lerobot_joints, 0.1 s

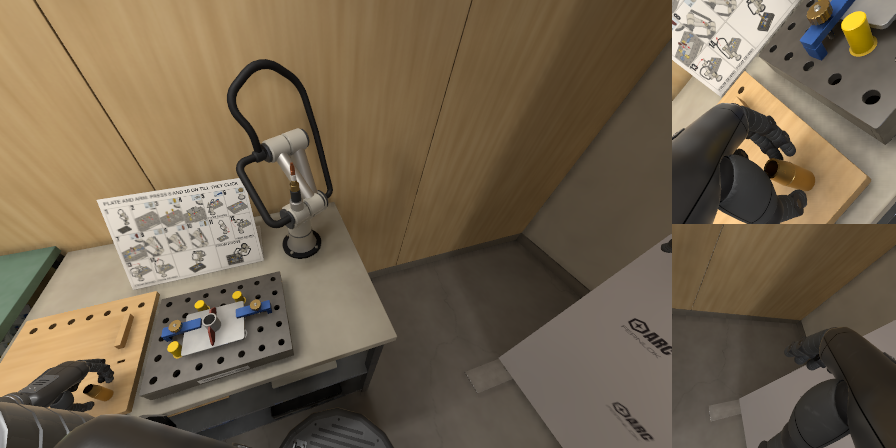R joints 43 104 -21 124 88 -73 40, 346 -421 435, 0 0 -100, 99 -17 0, 96, tips 15 -12 123, 21 106 124, 4 106 125, -13 107 122, -28 104 102. L joints 94 136 -138 105 106 -14 -43, 83 571 63, 0 0 -100, -98 -18 0, 34, tips 15 -22 124, 24 -71 126, 6 -71 125, -10 -40 66, -22 -39 60. Torso joints 374. Base. Head 12 44. Camera 68 18 710, 70 15 -69, 21 -98 0
{"right_j1.pos": 42.8, "right_j2.pos": 103.6, "right_j3.pos": -21.4, "right_j4.pos": 123.8, "right_j5.pos": 88.0, "right_j6.pos": -73.1, "right_j7.pos": 39.6, "right_grip.pos": 100, "right_thumb_x.pos": 15.0, "right_thumb_y.pos": -12.0, "right_thumb_z.pos": 123.1, "right_index_x.pos": 21.1, "right_index_y.pos": 105.6, "right_index_z.pos": 124.2, "right_middle_x.pos": 4.0, "right_middle_y.pos": 106.3, "right_middle_z.pos": 125.3, "right_ring_x.pos": -12.5, "right_ring_y.pos": 106.7, "right_ring_z.pos": 121.6, "right_little_x.pos": -28.1, "right_little_y.pos": 104.4, "right_little_z.pos": 102.2, "left_j1.pos": 93.7, "left_j2.pos": 135.9, "left_j3.pos": -137.5, "left_j4.pos": 104.5, "left_j5.pos": 106.2, "left_j6.pos": -13.7, "left_j7.pos": -43.3, "left_grip.pos": 35, "left_thumb_x.pos": 15.4, "left_thumb_y.pos": -22.4, "left_thumb_z.pos": 124.2, "left_index_x.pos": 24.0, "left_index_y.pos": -71.3, "left_index_z.pos": 125.6, "left_middle_x.pos": 6.2, "left_middle_y.pos": -71.0, "left_middle_z.pos": 125.1, "left_ring_x.pos": -9.9, "left_ring_y.pos": -39.9, "left_ring_z.pos": 65.9, "left_little_x.pos": -21.5, "left_little_y.pos": -38.9, "left_little_z.pos": 59.9, "t1.pos": 373.8, "forward.pos": 0.0, "left.pos": 0.0, "turn_left.pos": 0.0, "pan.pos": 12.0, "tilt.pos": 44.0}

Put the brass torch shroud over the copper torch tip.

{"right_j1.pos": 42.8, "right_j2.pos": 103.6, "right_j3.pos": -21.5, "right_j4.pos": 123.8, "right_j5.pos": 88.0, "right_j6.pos": -73.1, "right_j7.pos": 39.6, "right_grip.pos": 100, "right_thumb_x.pos": 14.9, "right_thumb_y.pos": -12.0, "right_thumb_z.pos": 123.1, "right_index_x.pos": 21.1, "right_index_y.pos": 105.6, "right_index_z.pos": 124.3, "right_middle_x.pos": 3.9, "right_middle_y.pos": 106.3, "right_middle_z.pos": 125.3, "right_ring_x.pos": -12.6, "right_ring_y.pos": 106.7, "right_ring_z.pos": 121.6, "right_little_x.pos": -28.2, "right_little_y.pos": 104.3, "right_little_z.pos": 102.2, "left_j1.pos": 94.4, "left_j2.pos": 136.0, "left_j3.pos": -138.1, "left_j4.pos": 104.0, "left_j5.pos": 106.2, "left_j6.pos": -13.8, "left_j7.pos": -43.8, "left_grip.pos": 35, "left_thumb_x.pos": 15.3, "left_thumb_y.pos": -22.2, "left_thumb_z.pos": 124.2, "left_index_x.pos": 24.1, "left_index_y.pos": -71.5, "left_index_z.pos": 125.7, "left_middle_x.pos": 6.2, "left_middle_y.pos": -71.0, "left_middle_z.pos": 125.1, "left_ring_x.pos": -9.9, "left_ring_y.pos": -39.9, "left_ring_z.pos": 66.1, "left_little_x.pos": -21.3, "left_little_y.pos": -38.9, "left_little_z.pos": 59.9, "t1.pos": 373.8, "forward.pos": 0.0, "left.pos": 0.0, "turn_left.pos": 0.0, "pan.pos": 11.9, "tilt.pos": 44.0}
